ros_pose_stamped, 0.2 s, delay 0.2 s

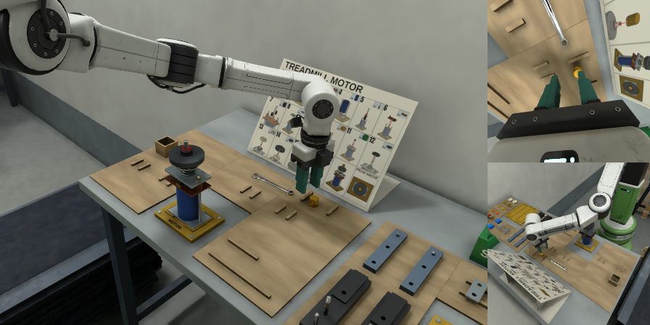R 860 -174 69, 0 0 -100, 98 -21 0, 36. Base. Camera 112 -620 686, 63 56 -55, 68 -73 3
pose: {position: {x: 0.8600, y: -0.1738, z: 0.0691}, orientation: {x: -0.779, y: -0.627, z: 0.002, w: 0.002}}
gripper: {position: 0.0360}
base: {forward: 0.0000, left: 0.0000, turn_left: 0.000}

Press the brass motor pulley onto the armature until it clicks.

pose: {position: {x: 0.8797, y: -0.1866, z: 0.0528}, orientation: {x: -0.765, y: -0.644, z: -0.002, w: 0.001}}
base: {forward: 0.0001, left: 0.0001, turn_left: 0.000}
